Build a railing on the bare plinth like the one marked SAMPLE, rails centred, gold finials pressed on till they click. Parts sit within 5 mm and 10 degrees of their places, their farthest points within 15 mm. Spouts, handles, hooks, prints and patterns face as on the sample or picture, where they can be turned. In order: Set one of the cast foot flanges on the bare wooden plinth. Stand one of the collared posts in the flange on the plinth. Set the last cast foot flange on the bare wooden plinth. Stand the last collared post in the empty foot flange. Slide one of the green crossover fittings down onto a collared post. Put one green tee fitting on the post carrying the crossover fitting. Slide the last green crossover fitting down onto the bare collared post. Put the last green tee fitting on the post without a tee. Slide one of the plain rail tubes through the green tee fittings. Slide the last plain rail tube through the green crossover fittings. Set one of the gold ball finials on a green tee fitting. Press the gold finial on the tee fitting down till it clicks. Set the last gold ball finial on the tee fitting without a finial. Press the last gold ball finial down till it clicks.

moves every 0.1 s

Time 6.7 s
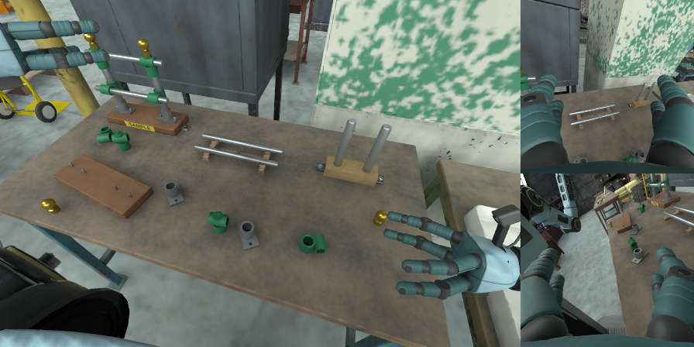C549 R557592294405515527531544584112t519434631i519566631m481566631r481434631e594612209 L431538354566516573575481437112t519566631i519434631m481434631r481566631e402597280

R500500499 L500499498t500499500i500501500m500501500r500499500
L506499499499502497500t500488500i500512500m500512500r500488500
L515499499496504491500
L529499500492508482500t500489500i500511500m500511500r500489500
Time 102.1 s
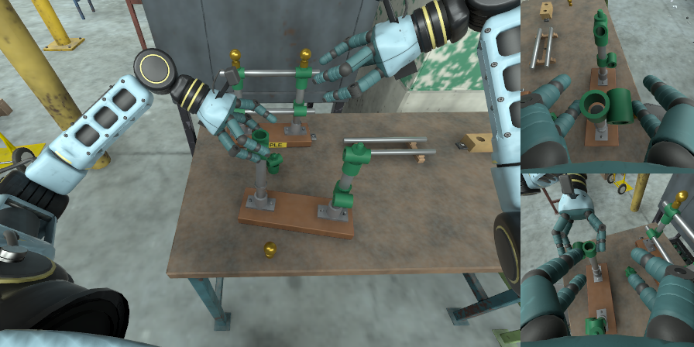C549 R532553354423560523529500596055t519465631i519536631m481535631r481465631e581562277 L503582347583554485483499401083t518550631i519450631m481462633r481539632e408582305

hold
hold
L500500498501500501500
L501500498501501501500
L502502498
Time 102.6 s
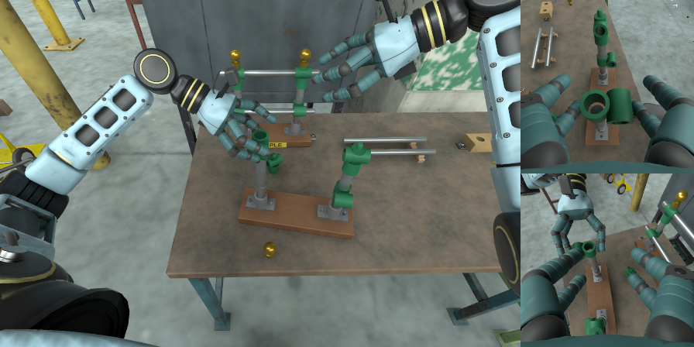C549 R532553355424560524530500596055t519465631i519536631m481535631r481465631e580562277 L503582346582555486483500401083t518550631i519450631m481462633r481539632e408582305

L502503499
L501505499500500501500
L501506499
L500506498
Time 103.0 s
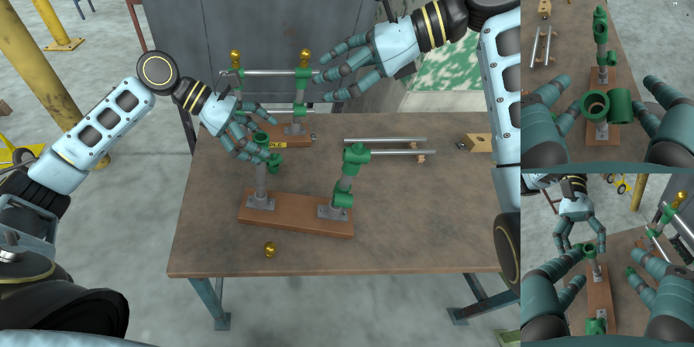C549 R532553355424560524530500595055t519465631i519536631m481535631r481465631e580562277 L504584347582556485482500402083t518550631i519450631m481462633r481539632e409582305

L500506498
L500505498
L501505498
L501505498
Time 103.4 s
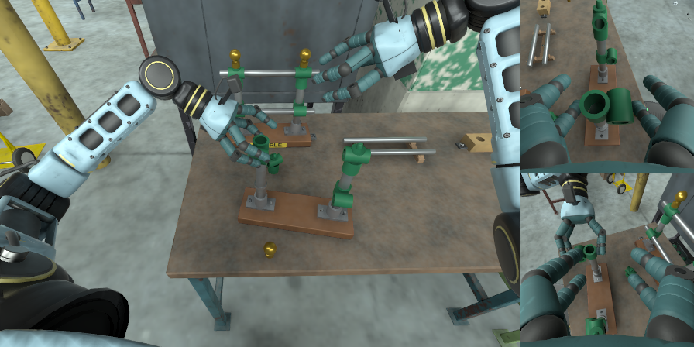C549 R532553355424560524530500595055t519465631i519536631m481535631r481465631e580562277 L504586347582556485483500402083t518550631i519450631m481462633r481539632e408583304

L501506498
L500505498
hold
hold
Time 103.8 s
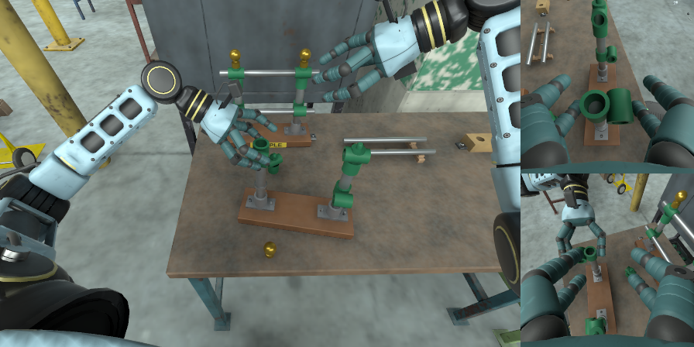C549 R532553355424560524530500595055t519465631i519536631m481535631r481465631e580562277 L504588347582556485482499402083t518550631i519450631m481462633r481539632e408584304

hold
L501510499
L501521499
L501534498
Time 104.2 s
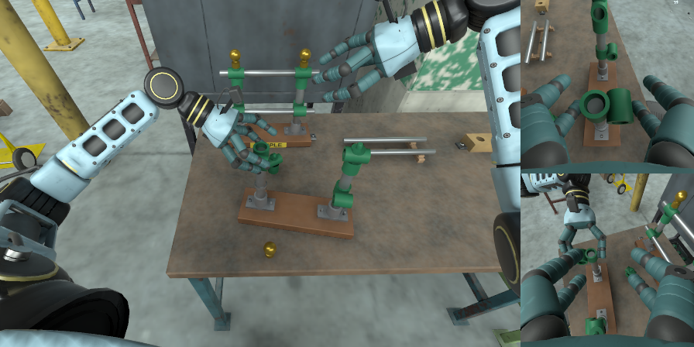C549 R532553355424560524530500595055t519465631i519536631m481535631r481465631e580562277 L504592347582556485483499402083t518550631i519450631m481462633r481539632e408584303

L500540498
L500543498
L500543498
L500538498
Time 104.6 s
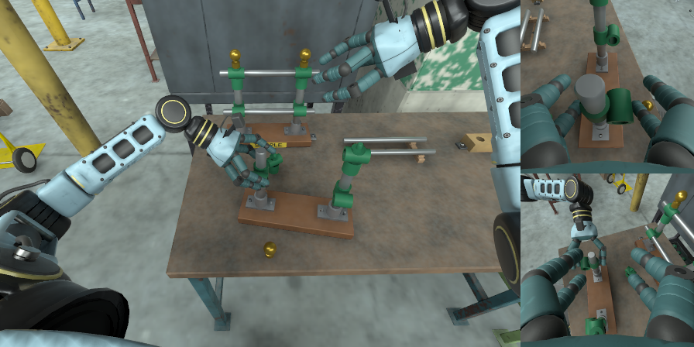C549 R532553355424560524530500595055t519465631i519536631m481535631r481465631e580562277 L504606347582556485482499402083t518550631i519450631m481462633r481539632e408589299

L500531498
L501519498
hold
L501502499
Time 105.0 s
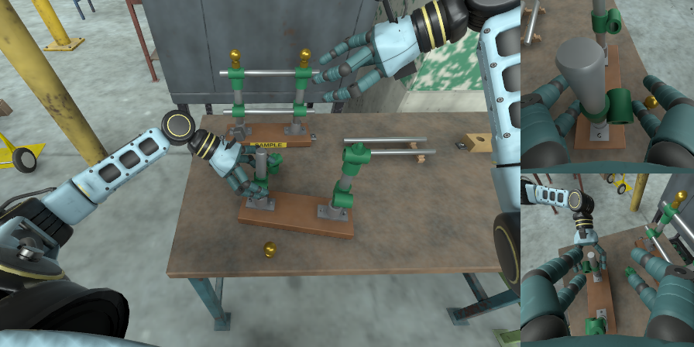C549 R532553355424560524530500595055t519465631i519536631m481535631r481465631e580562277 L504613346582556485483499402083t518550631i519450631m481462633r481539632e408591298

hold
L500499499
hold
Lm500508500r500492500
Lm500499500r500499500
Lt500501500i500499500m500498500r500502500
Lt500499500i500501500
hold
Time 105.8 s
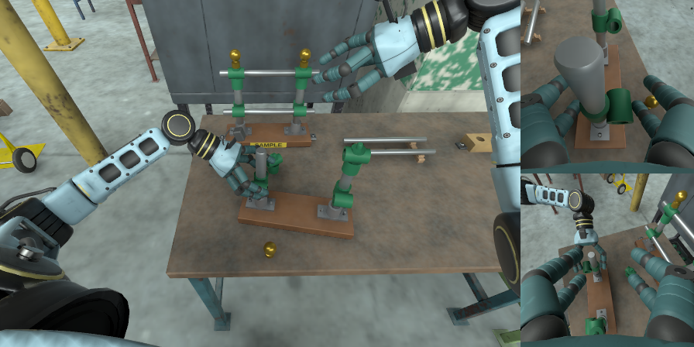C549 R532553355424560524530500595055t519465631i519536631m481535631r481465631e580562277 L504613347582556485483499402084t518550631i519450631m481460633r481540632e408591298

hold
Li500501500
hold
L496496499
L488491501
L480486503500499500500
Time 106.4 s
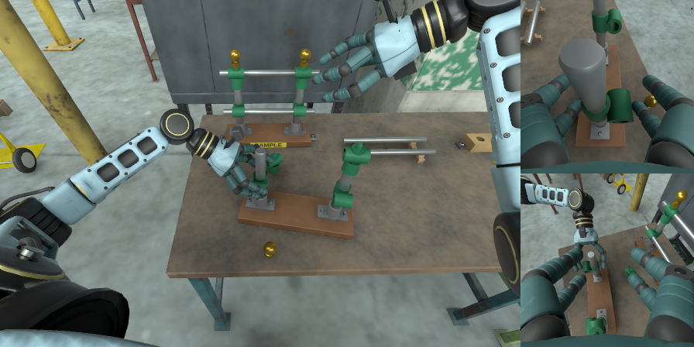C549 R532553355424560524530500595055t519465631i519536631m481535631r481465631e580562277 L503612347582556485483500402082t518549631i519451631m481460633r481541632e407590297

L476486506500497500500m500493499r500507499e485485497
L472489514500493501500m500492499
L468495527500488502500i500501500r500507499
L469504539500483503500m500496499
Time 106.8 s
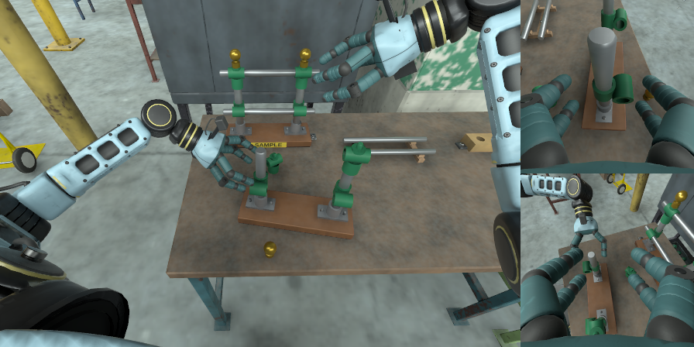C549 R532553355424560524530500595055t519465631i519536631m481535631r481465631e580562277 L494608352582557491489499401082t518549631i519451631m481454632r481546631e402585296

L476514549500479503500
L488524552500476503500
L503531550500475503500
L516535544500475503500m500499500
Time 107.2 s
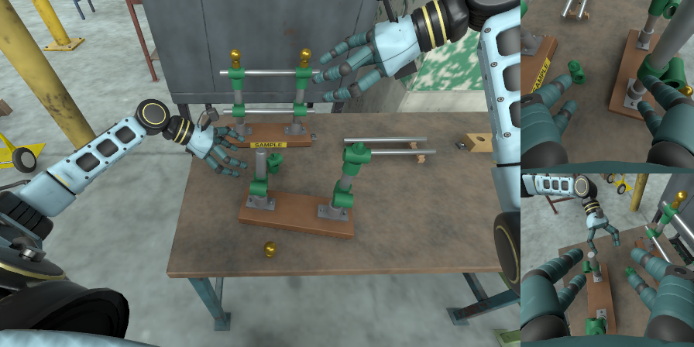C549 R532553355424560524530500595055t519465631i519536631m481535631r481465631e581562277 L488615369580559510514498401081t518549631i519451631m481452631r481548631e404586297

L526536536500475504500
L532536529500475504500
L536535523500475504500
L537530517501477503500
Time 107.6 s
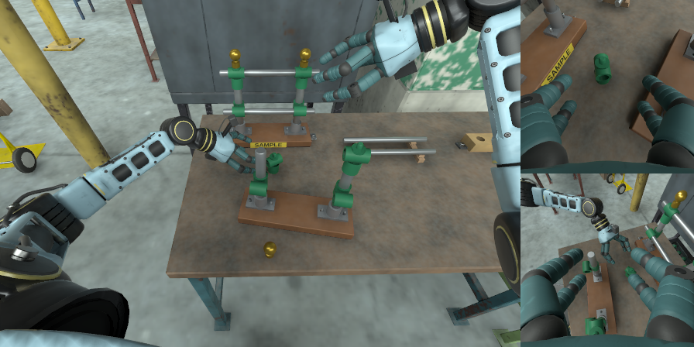C549 R532553355424560524530500595055t519465631i519536631m481535631r481465631e580562277 L496627381572563531541498409081t518549631i519451631m481451631r481548631e413592301

L534524511501480503500
L527516505501485502500
L517508501501491501500
hold
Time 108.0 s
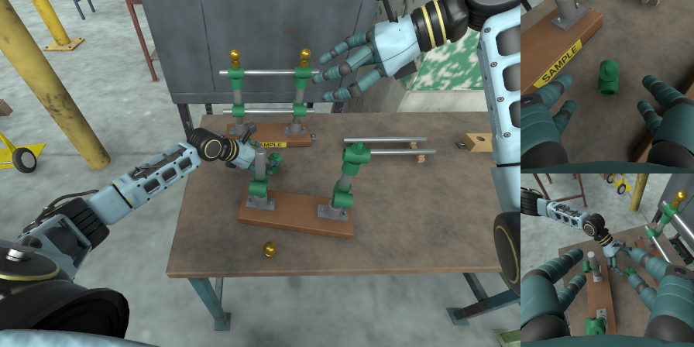C549 R532553354424560524530500595055t519465631i519536631m481535631r481465631e580562277 L505634384563564544557500418081t518549631i519451631m481451631r481548631e420597302

hold
hold
hold
hold
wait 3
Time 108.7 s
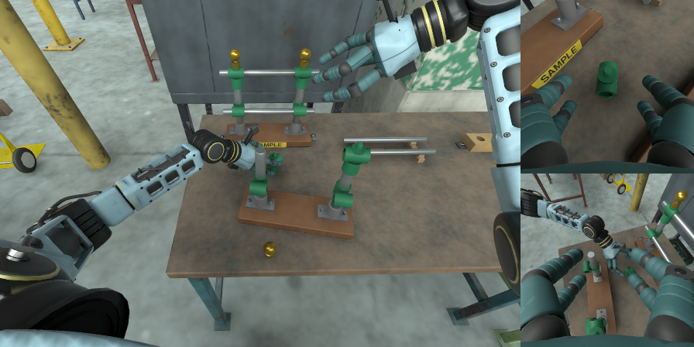C549 R532553355424560524530500595055t519465631i519536631m481535631r481465631e580562277 L506634384562564545558500419081t518549631i519451631m481451631r481548631e420598302

hold
L506505502t500495500i500505500m500504500r500495500
L512511506
L518517511t500495500i500505500r500495500
L521519513t500497500i500504500m500504500r500497500
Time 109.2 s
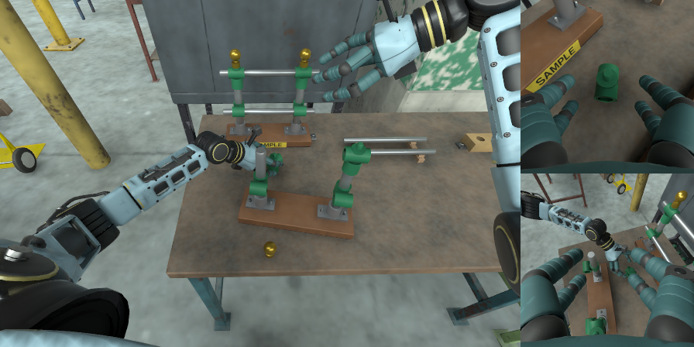C549 R532553355424560524530500595055t519465631i519536631m481535631r481465631e580562277 L509637387563564545558500419073t518544631i519455631m481454631r481544631e425599303

L520519512t500497500i500505500m500504500r500495500
L517515510t500491500i500514500m500513500r500486500
L510510506t500497500i500504500m500503500r500496500
Lt500501500i500498500m500499500r500502500
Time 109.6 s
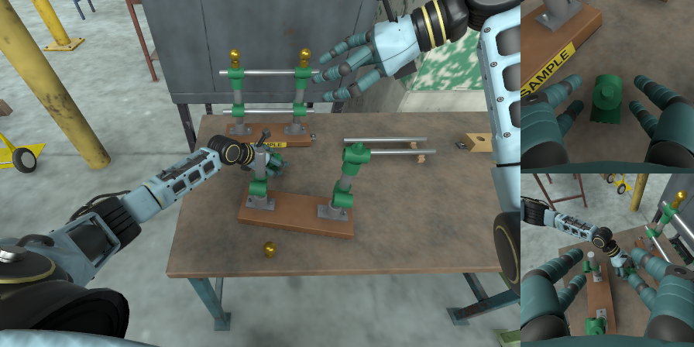C549 R532553354424560524530500595055t519465631i519536631m481535631r481465631e580562277 L514643390563564544558500418057t518538631i519464631m481462632r481536631e433600305

hold
hold
hold
hold
L501499498m500516500r500485500
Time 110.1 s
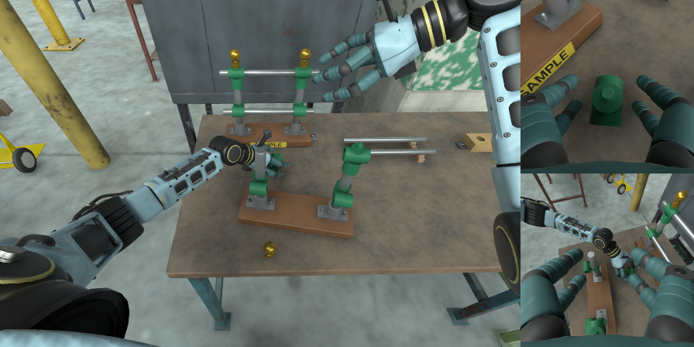C549 R532553354424560524530500595055t519465631i519536631m481535631r481465631e580562277 L515644391562564545558500419067t518542631i519459631m481458631r481541631e433600306

Lm500512502r500488502
Lm500518498r500482498
Lm500518497r500482497
Lm500518496r500482496
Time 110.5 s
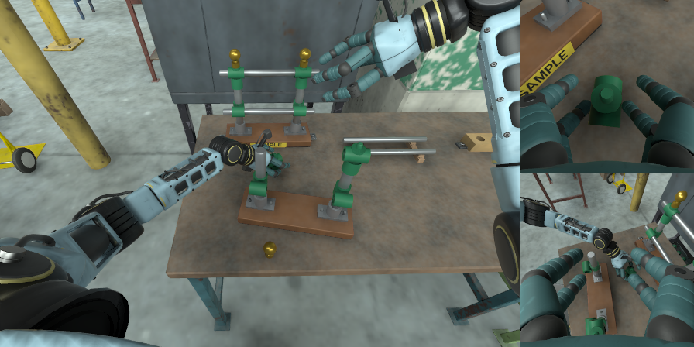C549 R532553354424560524530500595055t519465631i519536631m481535631r481465631e580562277 L515644391562564545558500419067t518542631i519458631m481475631r481525631e433600306

Lm500517495r500483495
Lm500517495r500483495
hold
hold
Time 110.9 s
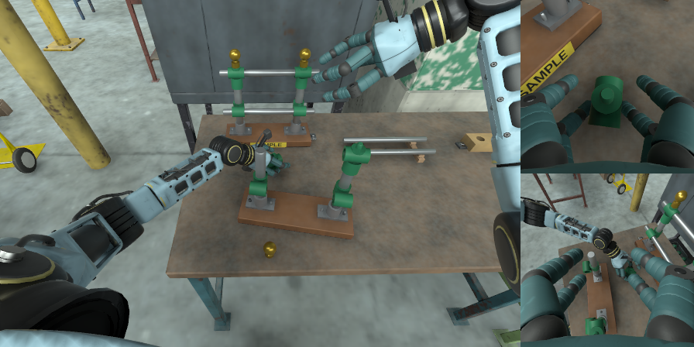C549 R532553354424560524530500595055t519465631i519536631m481535631r481465631e580562277 L515644391562564545558500419067t518542631i519458631m481476631r481523631e433600306

L499492498500501500500
L496483497500503500500
L489470494500507500500
L481461490500511500500
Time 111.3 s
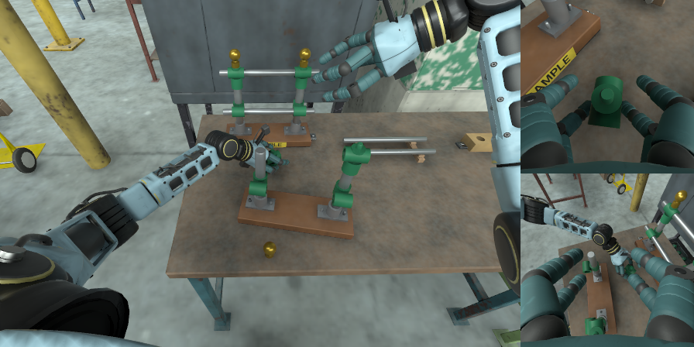C549 R532553354423560524530500595055t519465631i519536631m481535631r481465631e580562277 L513638390564564542555500416067t518542631i519458631m481476631r481522631e431599306

L474453486500514500500
L470449482500517500500
L469446479500518500500
L468446477500518500500
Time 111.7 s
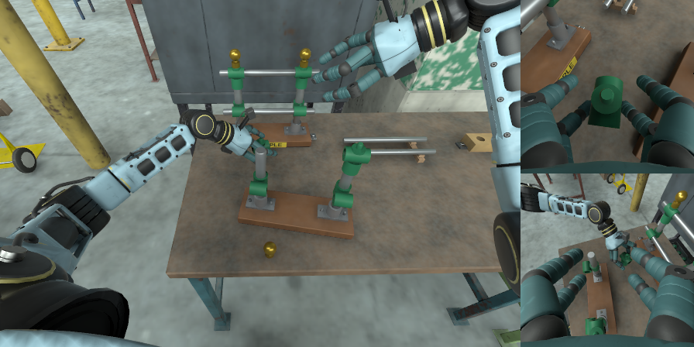C549 R532553354424560524530500596055t519465631i519536631m481535631r481465631e580562277 L503622384571564530539500408067t518542631i519458631m481476631r481522631e420593306

L470446474500518500500e471474499
L471446472499518500500
L473447468499517500500
L476448465499517500500
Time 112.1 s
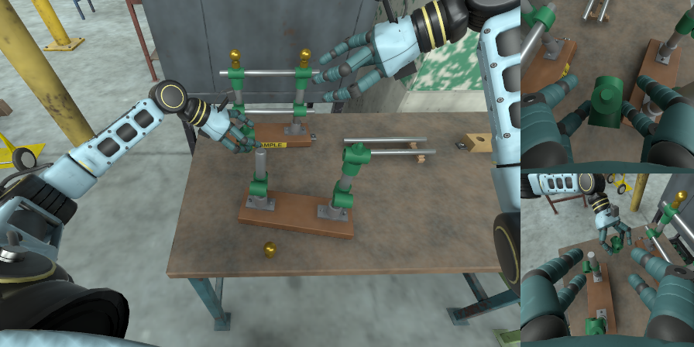C549 R532553354424560524530500596055t519465631i519536631m481535631r481465631e580562277 L494605375575564516521500402067t518542631i519458631m481476631r481522631e410585305

L480450460500516500500
L483452457500516500500
L487455454500516500500
L491458454499515500500
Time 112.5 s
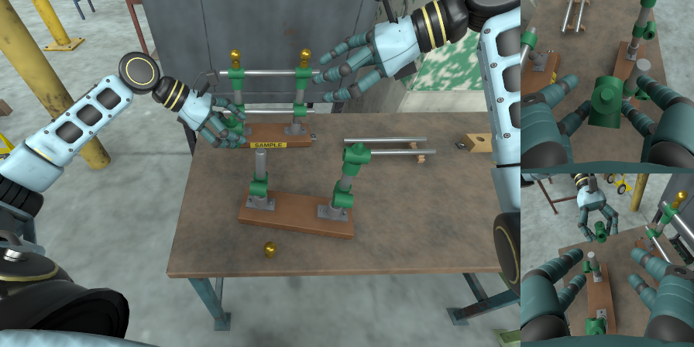C549 R532553354423560524530500596055t519465631i519536631m481535631r481465631e581562277 L488589361576564503503501400067t518542631i519458631m481476631r481522631e402577302

L495466460499513500500
L497474469499509500500
L498485481499506500500
L499492490
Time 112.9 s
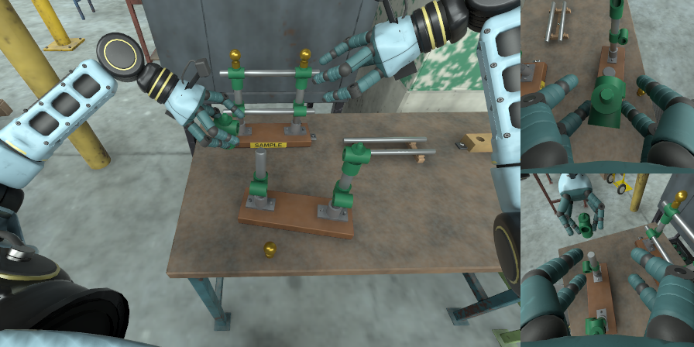C549 R532553355424560524530500595055t519465631i519536631m481535631r481465631e581562277 L487581352576565495494500400067t518542631i519458631m481476631r481522631e399573300

hold
hold
hold
L510500497
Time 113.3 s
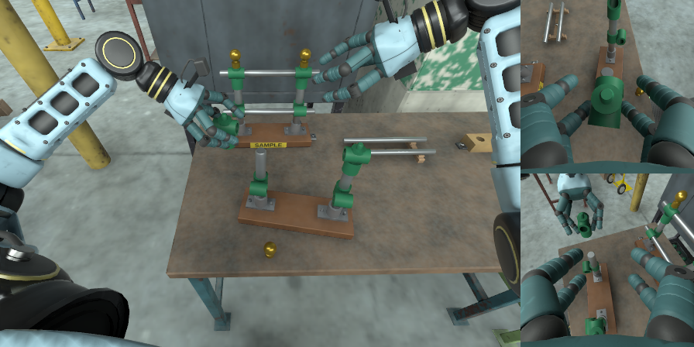C549 R532553355424560524530500595055t519465631i519536631m481535631r481465631e581562277 L487581351576564494493500400067t518542631i519458631m481476631r481522631e399573300

L521502496501499500500
L536504496501498500500
L545505495501497500500
L543504495501497500500
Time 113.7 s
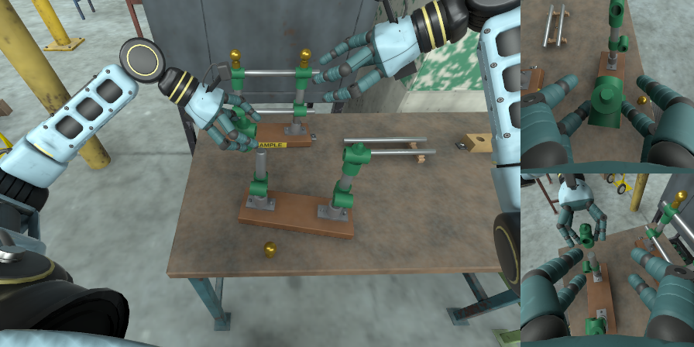C549 R532553355424560524530500595055t519465631i519536631m481535631r481465631e581562277 L498582351576565496495500400067t518542631i519458631m481476631r481522631e404576304

L534502495
L519501496
hold
L502499498500499499500
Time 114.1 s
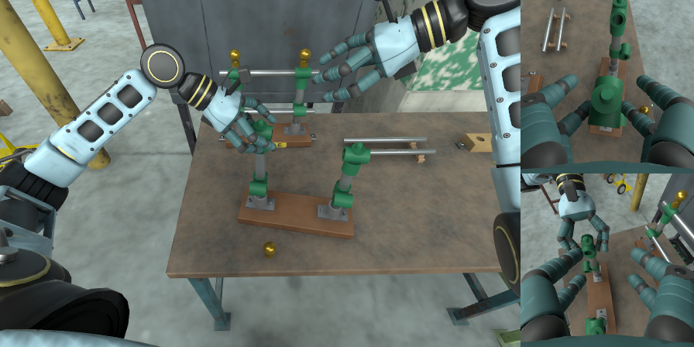C549 R532553354424560524530500595055t519465631i519536631m481535631r481465631e580562277 L505583350576565497496501400067t518542631i519458631m481476631r481522631e408579307

hold
hold
hold
L501500498
L501503498
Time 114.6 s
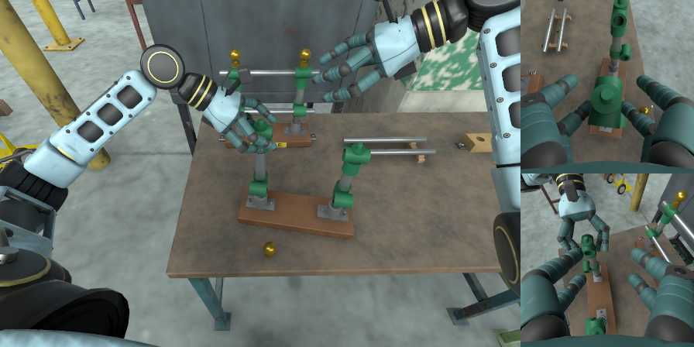C549 R532553355424560524530500595055t519465631i519536631m481535631r481465631e580562277 L505583350577564498497500400067t518542631i519458631m481476631r481522631e408579307

L500505498
L500506499
L500506499
L500506499
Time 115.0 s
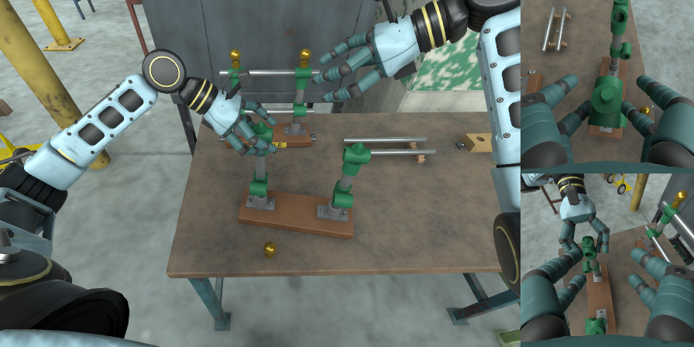C549 R532553355424560524530500595055t519465631i519536631m481535631r481465631e580562277 L505585350577564498497500400067t518542631i519458631m481476631r481522631e408580306

L501506498
L501506498
L501506498
L500506498
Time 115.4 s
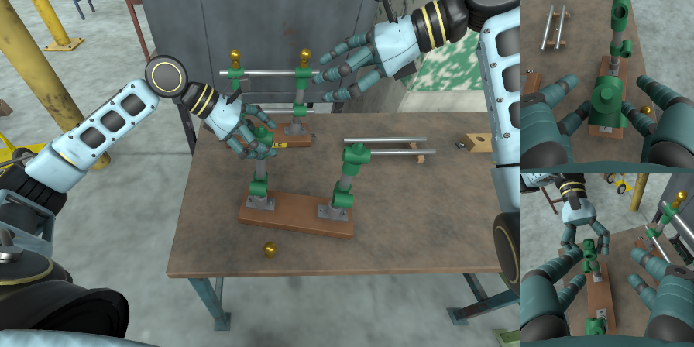C549 R532553355424560524530500595055t519465631i519536631m481535631r481465631e580562277 L505587350577564498497501400067t518542631i519458631m481476631r481522631e408580306

L500506498
L500506498
L500506498
L500506499
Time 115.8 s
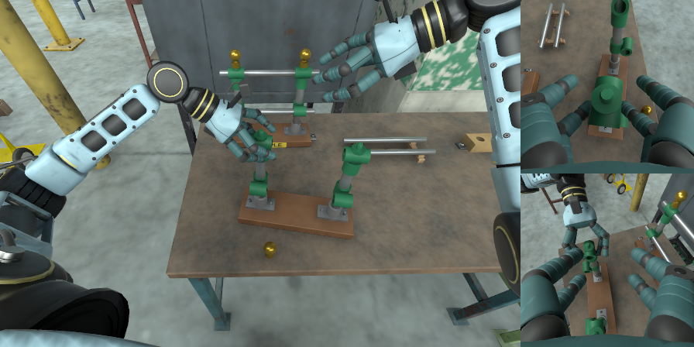C549 R532553355424560524530500595055t519465631i519536631m481535631r481465631e580562277 L505590350577564498497500400067t518542631i519458631m481476631r481522631e407581305

L500506499
L501506499
L501504498
hold
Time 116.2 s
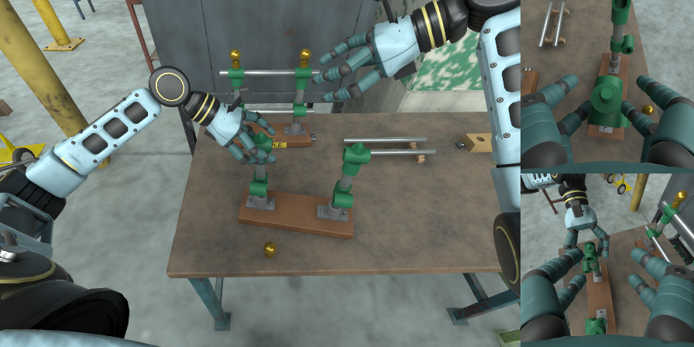C549 R532553355424560524530500595055t519465631i519536631m481535631r481465631e580562277 L505592350577564498497501400067t518542631i519458631m481476631r481522631e407581304

L500499499
L500499499
hold
hold
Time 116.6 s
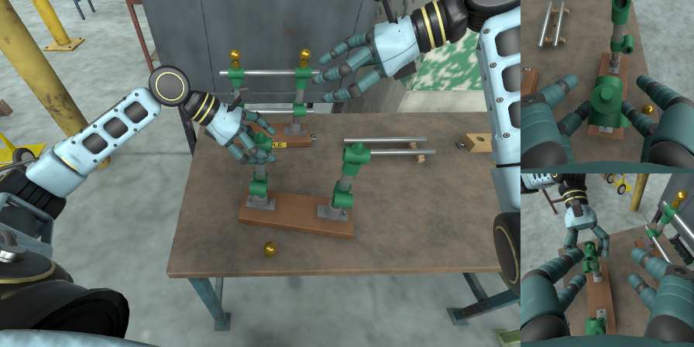C549 R532553355424560524530500595055t519465631i519536631m481535631r481465631e580562277 L505591350577564498497501400067t518542631i519458631m481476631r481522631e407581305

hold
hold
Lt500496500i500504500m500502500r500498500
Lt500495500i500505500m500499500r500501501
Li500505500m500501500
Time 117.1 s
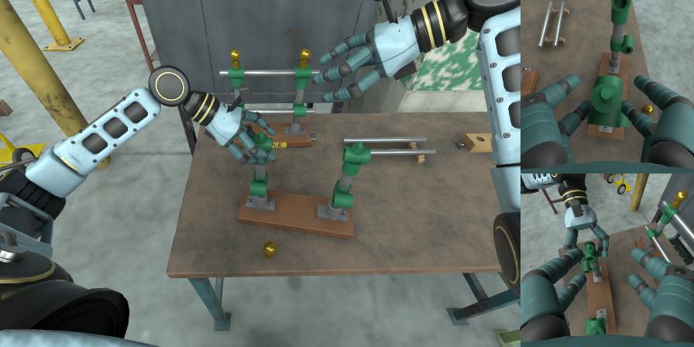C549 R532553355424560524530500595055t519465631i519536631m481535631r481465631e580562277 L505591350577564498497501400060t518538631i519461631m481475631r481524631e407581305

L501500498t500496500i500504500m500493500r500508500
Li500503500m500488499r500514499
Lm500488499
L500499499m500493500r500507500
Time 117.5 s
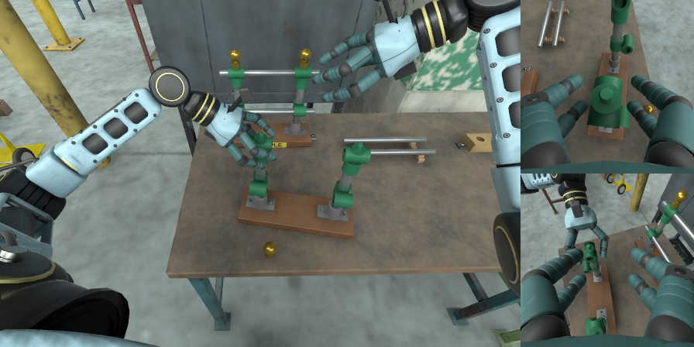C549 R532553355424560524530500595055t519465631i519536631m481535631r481465631e580562277 L505592350577564498497500400055t518535631i519464631m481466631r481534631e407581304

L494494499m500499500r500501500
L486487499
L474479501501499502500
L463474505501498504500
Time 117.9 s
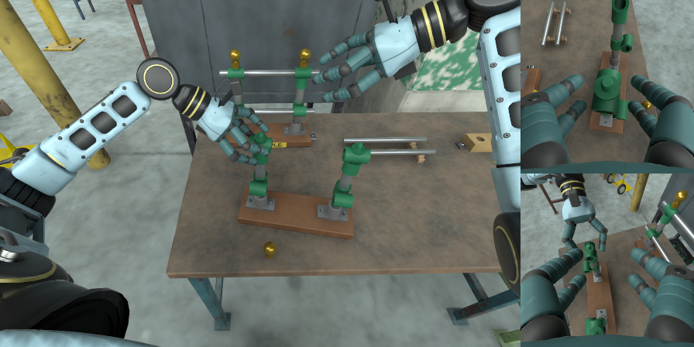C549 R532553355424560524530500595055t519465631i519536631m481535631r481465631e580562277 L499587351576565499497501400054t518535631i519465631m481465631r481535631e405579303

L454472511502496506500
L448474516502495507500
L446477521503493509500
L445479523503492511500
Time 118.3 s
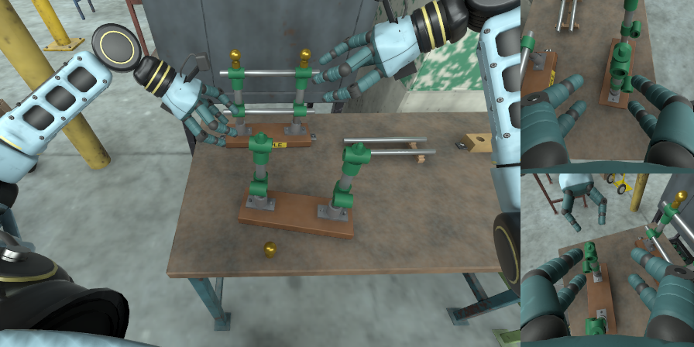C549 R532553355424560524530500595055t519465631i519536631m481535631r481465631e581562277 L483579357570571505503504400054t518535631i519465631m481465631r481535631e398570300

L445480525504491512500
L445481526504490513500
L446483527504490514500
L449484527504489515500
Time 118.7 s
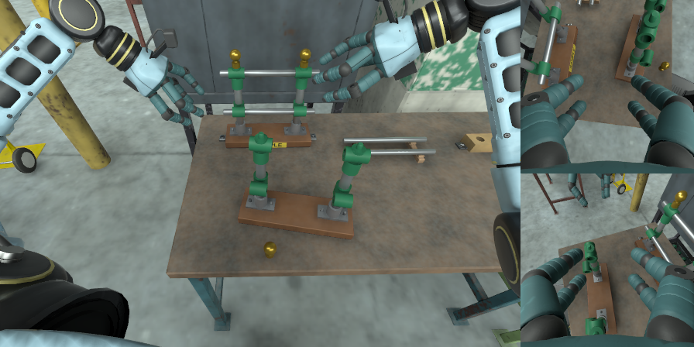C549 R532553355424560524530500595055t519465631i519536631m481535631r481465631e581562277 L466574365560578514512508401054t518535631i519465631m481465631r481535631e395563299

L457487523504490514500
L467490518504492511500
L479494511503494508500
hold
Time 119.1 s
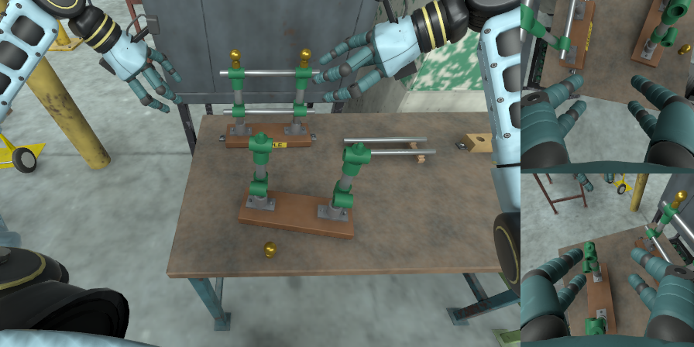C549 R532553355424560524530500595055t519465631i519536631m481535631r481465631e581562277 L453571373547585523520514403054t518535631i519465631m481465631r481535631e396561300

hold
hold
L500499498500500500500
hold
hold
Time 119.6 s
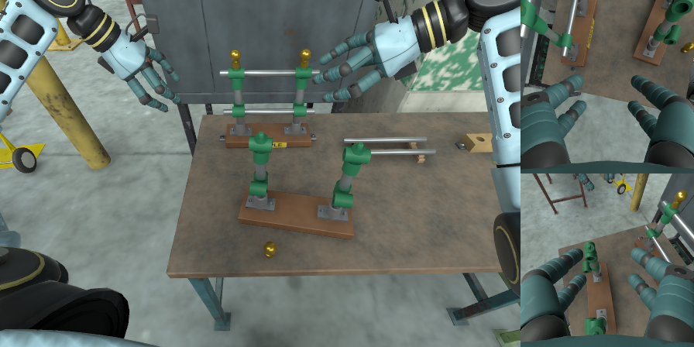C549 R532553355424560524530500595055t519465631i519536631m481535631r481465631e581562277 L453571373546585523521515403054t518535631i519465631m481465631r481535631e396561300

B501499500
B503496499
B506490499
B509482498
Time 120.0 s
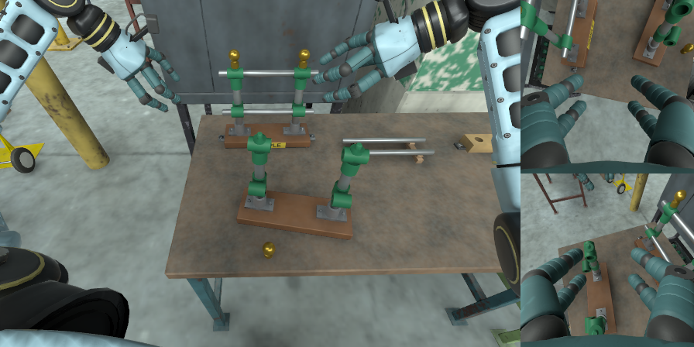C549 R533553355424560524530500595055t519465631i519536631m481535631r481465631e582562277 L453571373547585523521515403054t518535631i519465631m481465631r481535631e398561301

B513475497
B517469496
B521464495
B523459495
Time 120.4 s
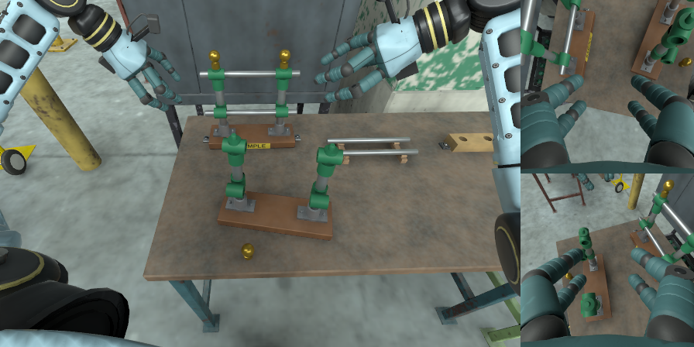C549 R533553355424560524530500595055t519465631i519536631m481535631r481465631e581562277 L453571373546585523521515403054t518535631i519465631m481465631r481535631e397561301

B526454494
B528449494
B531444493
L503499498 B533440493
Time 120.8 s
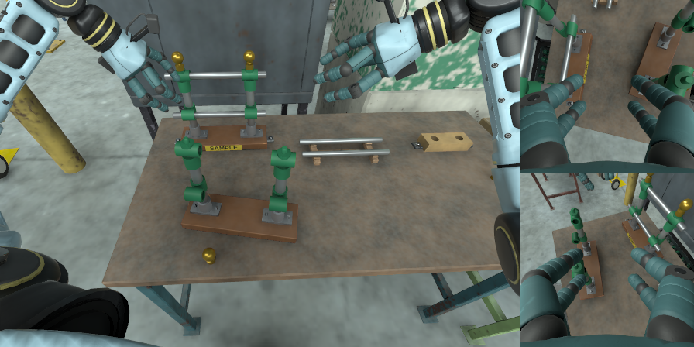C549 R533553355424560524530500595055t519465631i519536631m481535631r481465631e582562277 L453571373547585523521515403054t518535631i519465631m481465631r481535631e397561301

B535437492
B535436492
B536434491
B537433492
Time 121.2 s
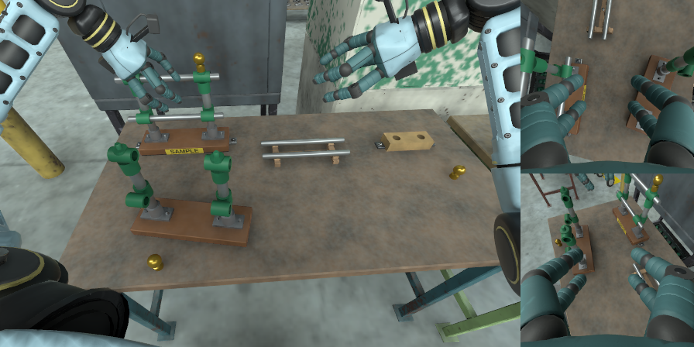C549 R533554355423560524530500595055t519465631i519536631m481535631r481465631e585562277 L453571373546586523521515403054t518535631i519465631m481465631r481535631e400561301

B538432492
B537433492
B536434491
B536436492
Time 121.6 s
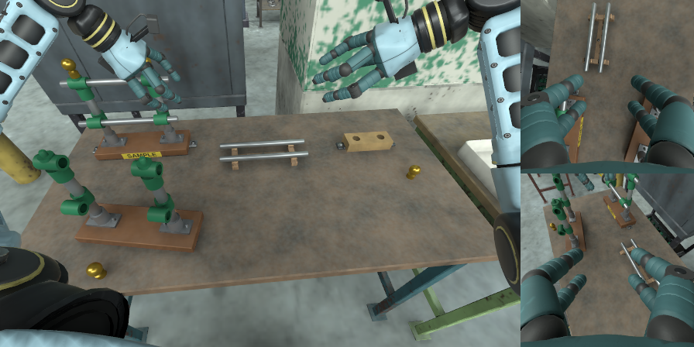C549 R532553354423560524530500595055t519465631i519536631m481535631r481465631e580562277 L453571373546586523521515403054t518535631i519465631m481465631r481535631e396561300

B535438492
B533441493
B530444493
B528448493
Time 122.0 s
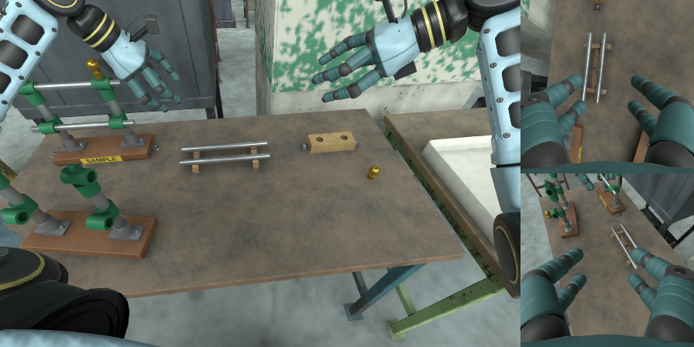C549 R532553354423560524530500595055t519465631i519536631m481535631r481465631e580562277 L452571373546586523521515403054t518535631i519465631m481465631r481535631e396561300

B526453494
B524458495
B521464496
B517469496
